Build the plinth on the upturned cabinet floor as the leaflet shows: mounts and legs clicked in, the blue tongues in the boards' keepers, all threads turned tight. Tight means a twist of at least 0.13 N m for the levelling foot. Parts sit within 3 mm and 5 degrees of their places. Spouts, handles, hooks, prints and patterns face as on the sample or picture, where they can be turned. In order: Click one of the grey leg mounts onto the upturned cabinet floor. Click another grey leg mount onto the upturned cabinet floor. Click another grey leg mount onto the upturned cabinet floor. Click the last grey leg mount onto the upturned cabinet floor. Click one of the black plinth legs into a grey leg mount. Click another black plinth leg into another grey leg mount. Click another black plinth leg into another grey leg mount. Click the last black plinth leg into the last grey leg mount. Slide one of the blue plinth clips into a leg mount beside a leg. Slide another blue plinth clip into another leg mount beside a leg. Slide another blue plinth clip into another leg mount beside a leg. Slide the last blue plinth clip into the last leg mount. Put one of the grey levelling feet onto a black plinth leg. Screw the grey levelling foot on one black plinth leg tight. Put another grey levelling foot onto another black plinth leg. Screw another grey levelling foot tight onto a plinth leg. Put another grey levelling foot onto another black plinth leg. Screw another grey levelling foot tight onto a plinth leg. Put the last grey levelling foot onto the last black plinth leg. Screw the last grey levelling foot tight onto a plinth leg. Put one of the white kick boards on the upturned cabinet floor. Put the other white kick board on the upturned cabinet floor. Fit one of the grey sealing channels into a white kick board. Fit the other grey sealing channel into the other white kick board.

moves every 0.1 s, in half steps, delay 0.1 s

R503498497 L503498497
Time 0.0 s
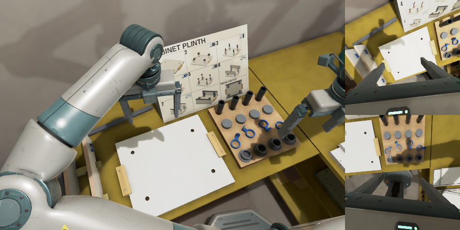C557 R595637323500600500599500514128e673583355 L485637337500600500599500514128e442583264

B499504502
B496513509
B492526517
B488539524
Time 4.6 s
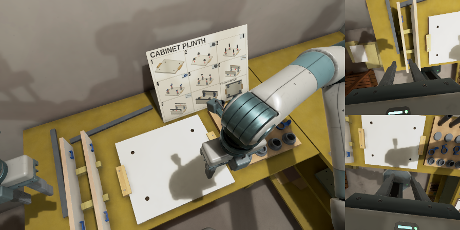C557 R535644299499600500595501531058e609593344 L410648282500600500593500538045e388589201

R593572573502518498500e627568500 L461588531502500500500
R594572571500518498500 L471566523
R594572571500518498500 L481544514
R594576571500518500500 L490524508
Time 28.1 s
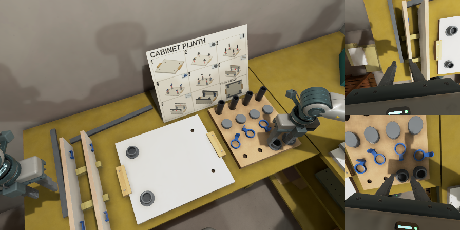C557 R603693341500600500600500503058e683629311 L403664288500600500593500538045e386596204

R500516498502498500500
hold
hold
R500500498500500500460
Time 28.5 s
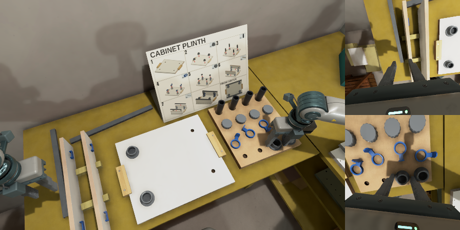C557 R603696341500600500600500504058e683630311 L403664288500600500593500538045e386596204

R500500498500500500460
R500498498500500500460
R500498498500500500490
R500498498500500500490
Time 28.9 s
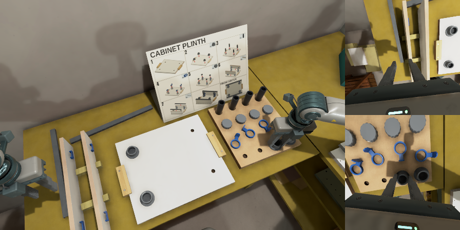C557 R603696341500600500600500504038e683630311 L403664288500600500593500538045e386596204

R500498500500500500490
hold
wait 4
R500486498
R498470498
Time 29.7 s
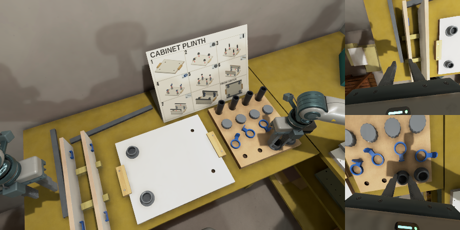C557 R603696341500600500600500504038e683630311 L403664288500600500593500538045e386596204

R485444503
R463426509
R428426520e437476569
R398440530e407474591
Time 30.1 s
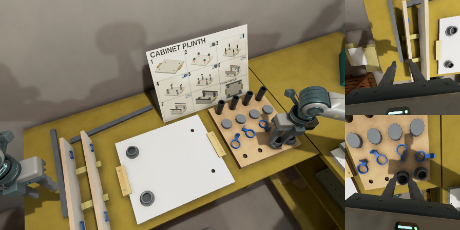C557 R601689342500600500600500504038e681628313 L403664288500600500593500538045e386596204

R374460537e389478601
R363478539
R359490540
R359496540
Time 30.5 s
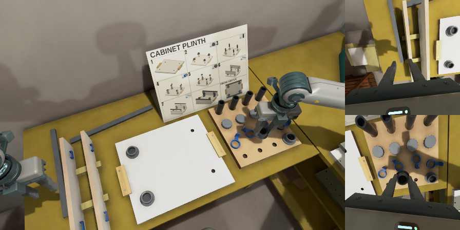C557 R583681347500600500600500504038e664625328 L403664288500600500593500538045e386596204

R359500540
R359502540
R359504540e364498555
R361508540e362498547
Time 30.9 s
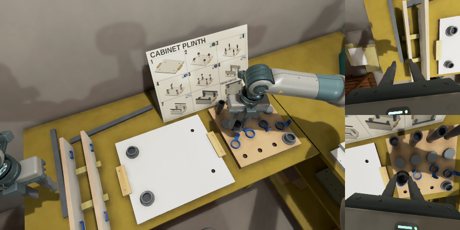C557 R559681354501600500600499504038e642624341 L403664288500600500593500538045e386596204

R369518538e372504537
R383526533e386512527
R415532523
R448532516
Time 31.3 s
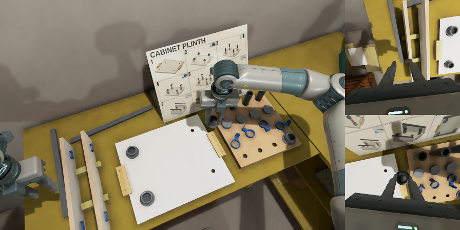C557 R537683361501600499600499504038e621624348 L403664288500600500593500538045e386596204

R478524508
hold
hold
hold
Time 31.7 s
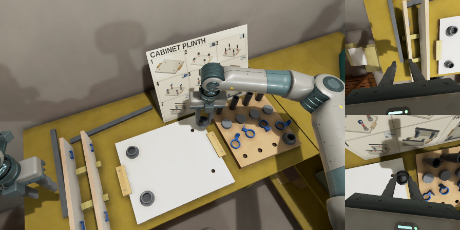C557 R531688363500600500600500504038e614626349 L403664288500600500593500538045e386595204

hold
R491500494
R480502490
R461506484
R447514479
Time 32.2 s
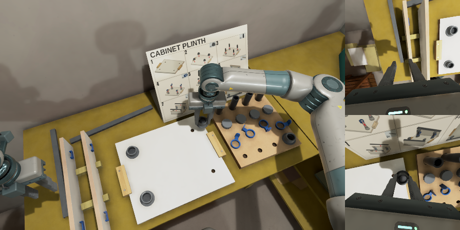C557 R528688362500600500600500504038e611627350 L403664288500600500593500538045e386595204

R451522480
R464530484
R482530490
R493530494
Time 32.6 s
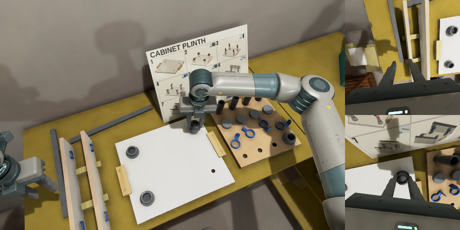C557 R521691359500600500600500504038e606628350 L403664288500600500593500538045e386595204

R499530496
R500532498
R502536498
R502538498
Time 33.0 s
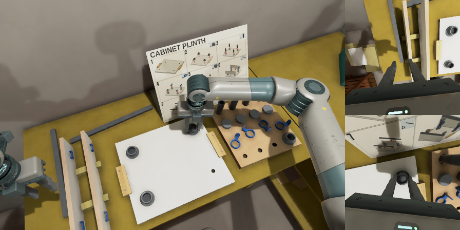C557 R520697359500600500600500504038e605632350 L403664288500600500593500538045e386595204

R502542498
R502550498
hold
R502552498
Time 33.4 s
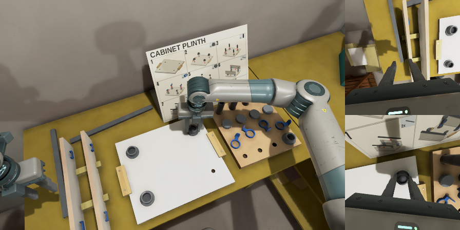C557 R520698359500600501600500504038e605633350 L403663287500600501593500538045e386595204

R502550498
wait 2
R502524498
R502504498498502500521
R502500498
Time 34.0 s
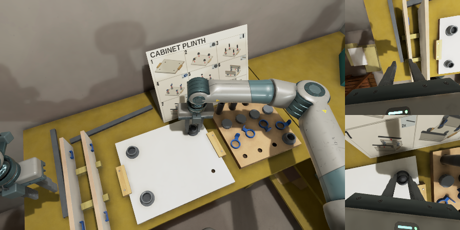C557 R520698359500600501600500505038e604633350 L403664287500600500593500538045e386595205

hold
R509498498
R509496498
R505486497
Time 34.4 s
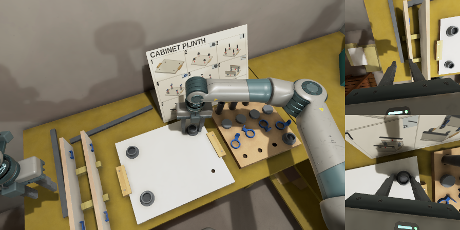C557 R519698359500600500600500504058e604633350 L402664288500600500593500538045e386595204

R502472498
R509456498
R523446497
R557446493
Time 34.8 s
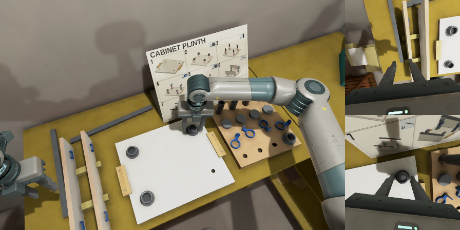C557 R521694359500600501600500504059e606629350 L403664288500600500593500538045e386595204

R590452490
R617464486e608478484
R632474483
R641482480
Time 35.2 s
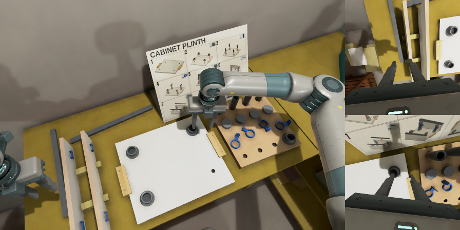C557 R532687358500600501600500504059e617626349 L403664288500600500593500538045e386595204

R643486481
R645488481
R645490481
R643492481
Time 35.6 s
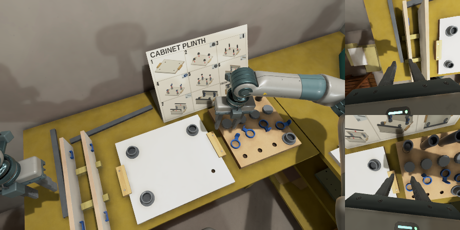C557 R555684355500600501600500504059e639625343 L403664288500600500593500538045e386596204

R643492481e623496430
R643492481
R643490481
R643490481
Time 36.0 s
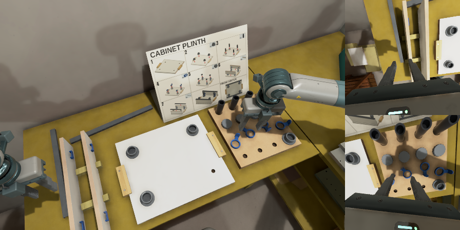C557 R578683352500600501600500504059e660625331 L403664288500600500593500538045e386596204

R643492481
R641496480
R637502482
R618512484
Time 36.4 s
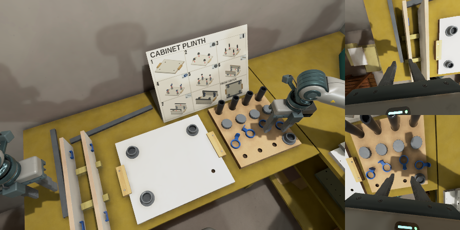C557 R601682349499600501600501504059e679626315 L403664288500600500593500538045e386596204

R595522487
R559530490
R532530494
R511522496
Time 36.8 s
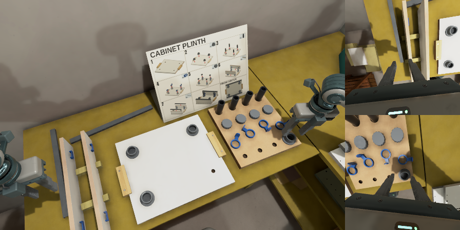C557 R618685347500600500600500504059e689628301 L403664288500600500593500538045e386596204

hold
R500504498
hold
hold
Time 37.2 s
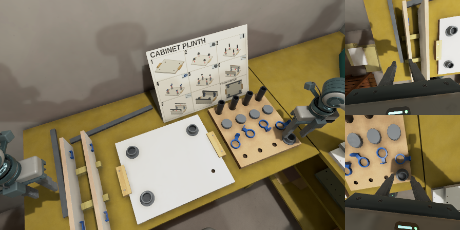C557 R619688347500600500600500504059e690628300 L403664288500600500593500538045e386596204

hold
R500506498
R500514498
R498526498
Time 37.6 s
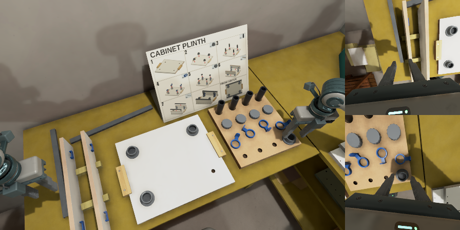C557 R619689347500600500600500504059e690628300 L403664288500600500593500538045e386596204

R498536498
R498534498
R500528498
hold
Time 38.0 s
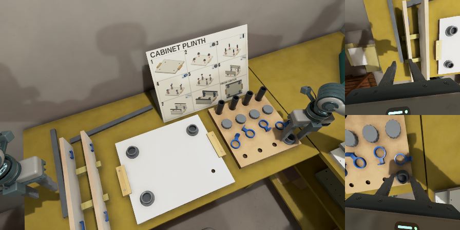C557 R619694347500600500600500504059e690629300 L403664288500600500593500538045e386596204

hold
R500502498
R500500498500500500460
R500500498500500500460
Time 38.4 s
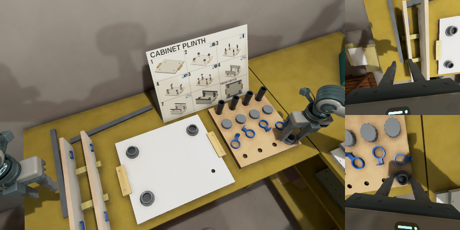C557 R619696347500600500600500504059e690630300 L403664288500600500593500538045e386596204

R500498498500500500460
R500498498500500500490
R500498498500500500490
R500498498500500500490
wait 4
R500486498
R496472497e499490506
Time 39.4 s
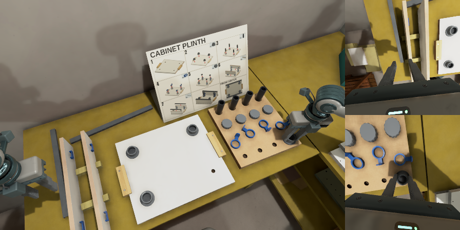C557 R619696347500600500600500504037e690630300 L403664288500600500593500538045e386596204

R479458492e490488516
R459452483e479488530
R425456468e463492551
R399464456e446492573
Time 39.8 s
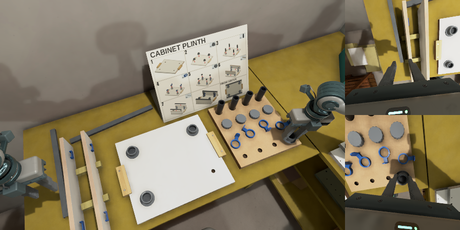C557 R615690346500600501600500504037e689628302 L403664288500600500593500538045e386595204

R378474450e431492586
R370482446e419490595
R367486444
R367488442
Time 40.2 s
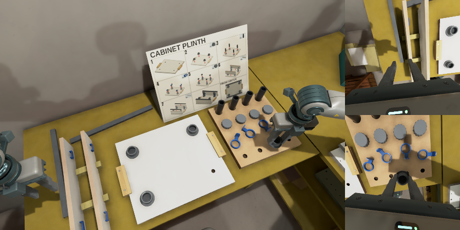C557 R596686338501600501600499504037e679627315 L403664288500600500593500538045e386596204

R367490442
R367492442e374490594
R365494443e363488590
R367498444e354490582
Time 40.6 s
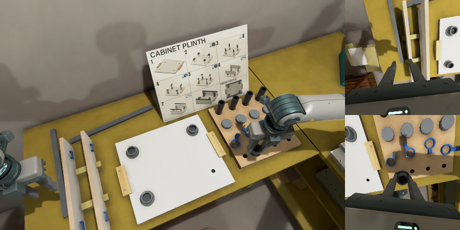C557 R574684329501600501600499504037e661625331 L403664288500600500593500538045e386596204

R374504447e357494570
R387510452
R416518462
R446522474
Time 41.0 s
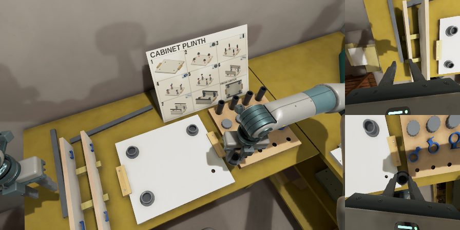C557 R554685321501600500600499504037e637623344 L403664288500600500593500538045e386596204

R474516486
R491508492
hold
R500500498
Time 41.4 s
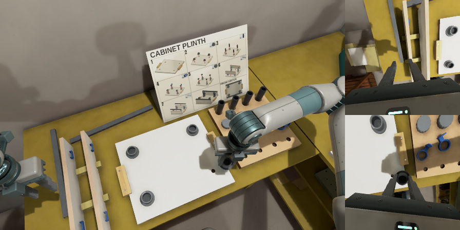C557 R548688319500600500600500504037e628625346 L403664288500600500593500538045e386596204

hold
hold
R493500496
R482502490
R464506484
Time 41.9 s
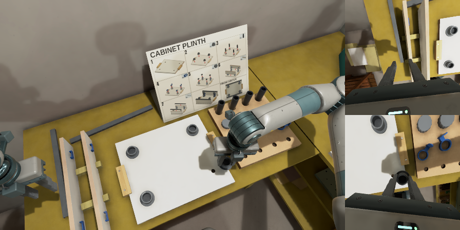C557 R548688318500600500600500504037e628625347 L403664288500600500593500538045e386596204

R451512480
R451520480
R461528482
R478530487
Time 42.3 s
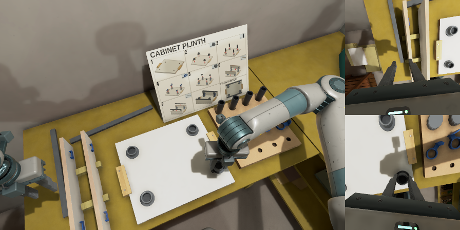C557 R540691316501600500600499504037e619627349 L403664288500600500593500538045e386596204

R491528494500500502500
R498526498
R500528498
R502532498
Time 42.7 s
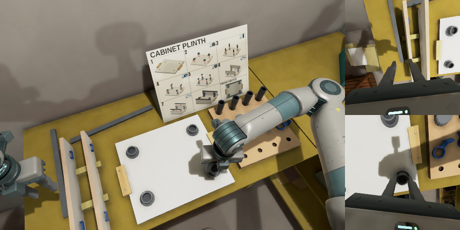C557 R538695315500600500600500504037e615630349 L403664288500600500593500538045e386596204

R502534498e502522498
R502534500e502518498
R500538498
hold
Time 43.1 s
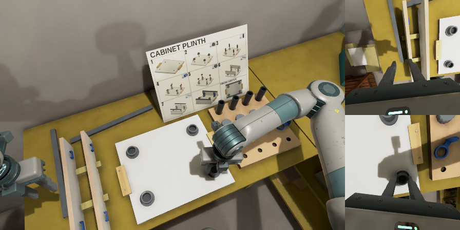C557 R538698315500600501600500504037e615632349 L403663288500600501593500538045e386595204

R502540498
hold
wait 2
R502520498
R502504498498500500521
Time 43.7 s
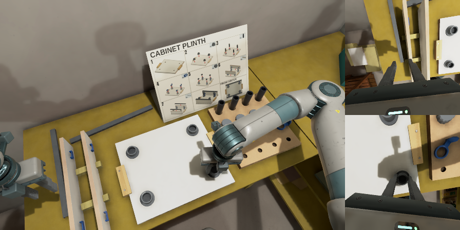C557 R538698315500600501600500504037e615632349 L403664288500600500593500538045e386596205

R502500498
R498498498500500502500
hold
R501490496502500500494
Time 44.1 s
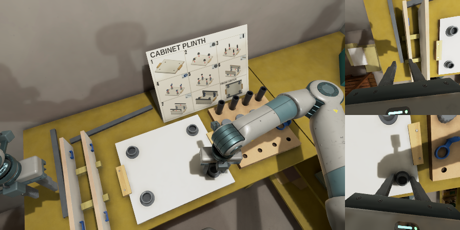C557 R538699315500600499600500504058e615633349 L403664288500600500593500538045e386596204

R502484498
R504474501
R505458507
R505444515
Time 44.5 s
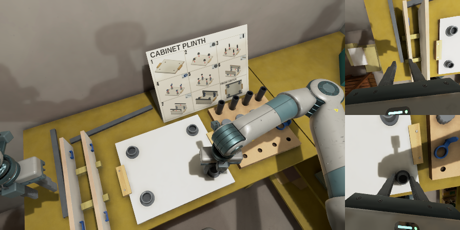C557 R538697314500600500600500504052e615631349 L403664288500600500593500538045e386596204

R510438541
R516438571
R522444599
R525450616
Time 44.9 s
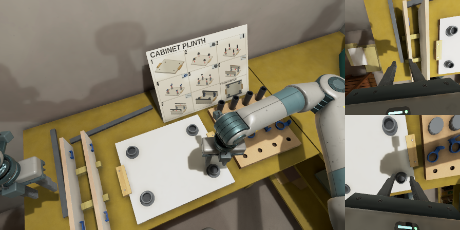C557 R539687320500600500600500504052e618625349 L403664288500600500593500538045e386596204

R526456622e550478488
R527460626
R527462626
R528462628
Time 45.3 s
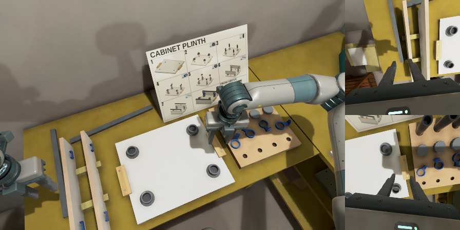C557 R543679342500600500600500504052e628621346 L403664288500600500593500538045e386596204

R528464629
R528468629
R527472626
R526480620
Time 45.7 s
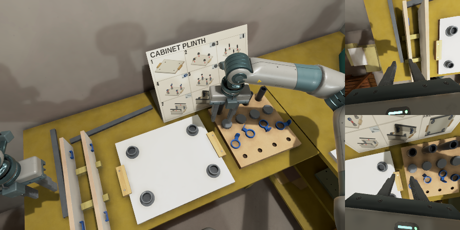C557 R547673363500600499600500504052e629620346 L403664288500600500593500538045e386596204

R522494603
R517508577e487498503
R511522545502500500500e493508503
R506526522e498510502
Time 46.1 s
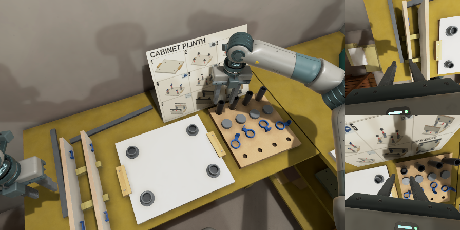C557 R550672379500600499600500504052e628619346 L403664288500600500593500538045e386596204

R503520507
hold
hold
hold
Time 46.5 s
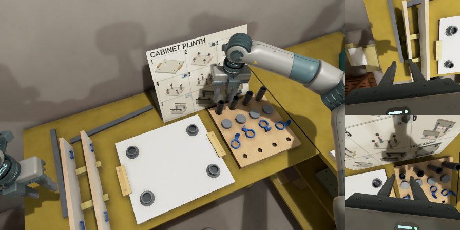C557 R551676381500600500600500504052e628620346 L403664288500600500593500538045e386596204

hold
R502508498
R502520498
R502544498
R502562500
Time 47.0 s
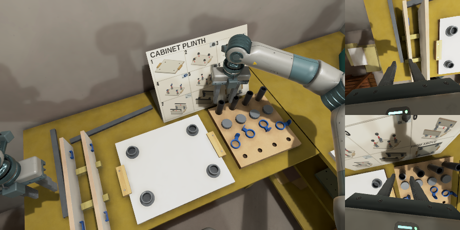C557 R551677381500600500600500504052e628621346 L403664288500600500593500538045e386596204

R502570500
R502566498
R500552498
R502536498
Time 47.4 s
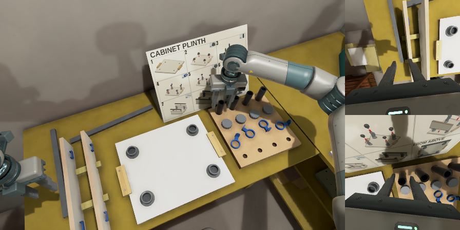C557 R551688382500600500600500504052e628626346 L403664288500600500593500538045e386596204

R500520498
hold
hold
R502500498500500500460
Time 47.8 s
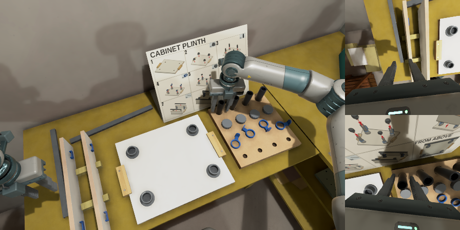C557 R551693382500600500600500504052e628629346 L403664288500600500593500538045e386596204

R502498498500500500460
R502498498500500500460
R502498498500500500490
R502498498500500500490
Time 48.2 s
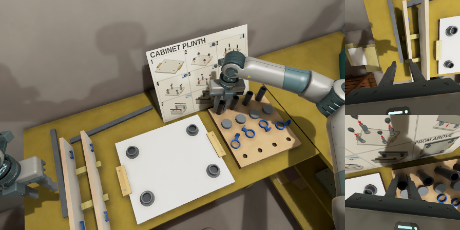C557 R551693381500600500600500504028e628629346 L403664288500600500593500538045e386596204

R502498498500500500490
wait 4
R500486498
R498472498
R488458491
R469450481
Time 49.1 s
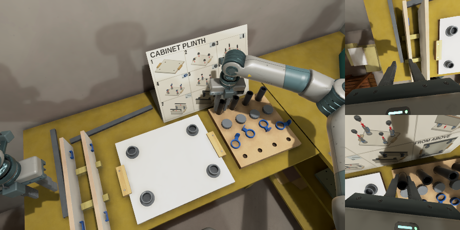C557 R551690381500600500600500504028e628628346 L403664288500600500593500538045e386596204

R438454467
R410460453
R391470443
R381478436
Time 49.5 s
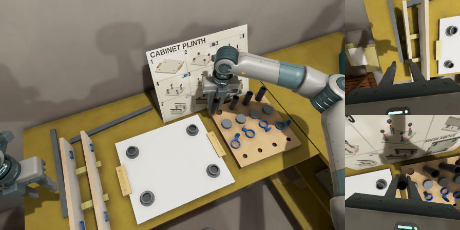C557 R540683376500600500600500504028e622625348 L403664288500600500593500538045e386596204

R377484433e396484511
R377488433e388486507
R377490433
R377490433
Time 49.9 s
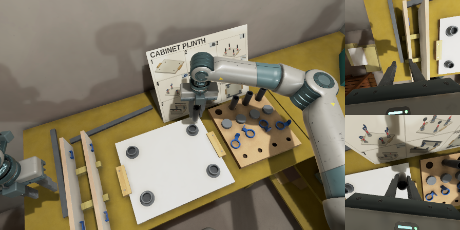C557 R520681366501600500600499504028e605622350 L403664288500600500593500538045e386596204

R377490433
R375490433
R375490433
R375490433
